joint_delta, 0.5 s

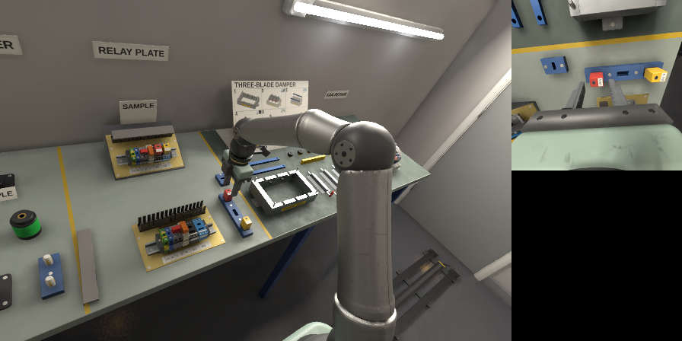R joints 8 31 5 95 -3 53 89, 580 -36 75, 0 0 -100, -100 0 0, 44. Torso joints 476. Camera 95 368 696, 54 -55 -64, -51 -82 26

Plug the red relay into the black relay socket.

R497524496508499473501500
